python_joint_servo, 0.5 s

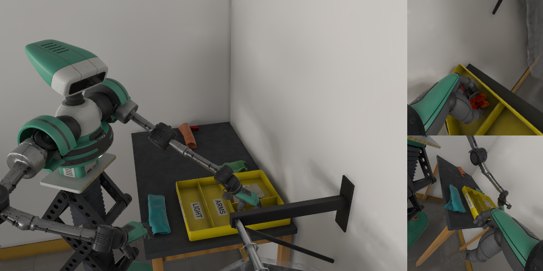R joints 52 85 -68 102 139 -60 -89, 381 -295 145, 3 26 -97, 14 96 26, 68, tips 15 5 125, 21 88 125, 4 89 126, -13 89 122, -27 89 109. L joints 61 -3 -45 29 11 -52 45, 690 79 34, 1 0 -100, -98 -19 -1, 36, tips 14 -20 124, 21 -71 125, 4 -72 125, -13 -67 122, -27 -69 109. Torso joints 346. Base. Camera 923 -1144 1069, -29 84 -47, 95 31 -3
right.servo_j([0.907, 1.489, -1.186, 1.777, 2.422, -1.050, -1.546])
right.gripper.move(0.068)
right.move_thumb(0.015, 0.005, 0.125)
right.move_index(0.021, 0.088, 0.125)
right.move_middle(0.004, 0.089, 0.126)
right.move_ring(-0.013, 0.089, 0.122)
right.move_little(-0.027, 0.089, 0.109)
left.servo_j([1.068, -0.054, -0.785, 0.509, 0.185, -0.913, 0.778])
left.gripper.move(0.036)
left.move_thumb(0.014, -0.020, 0.124)
left.move_index(0.021, -0.071, 0.125)
left.move_middle(0.004, -0.072, 0.125)
left.move_ring(-0.013, -0.067, 0.122)
left.move_little(-0.027, -0.069, 0.109)
torso.move(0.346)
base.move(0.000, 0.000, 0.000)

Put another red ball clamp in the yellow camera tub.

right.move_thumb(0.015, 0.005, 0.124)
right.move_ring(-0.013, 0.088, 0.122)
right.move_little(-0.028, 0.091, 0.109)
left.servo_j([1.072, -0.061, -0.793, 0.485, 0.189, -0.894, 0.783])
left.gripper.move(0.022)
left.move_thumb(0.015, -0.035, 0.122)
left.move_index(0.021, -0.064, 0.124)
left.move_middle(0.005, -0.067, 0.123)
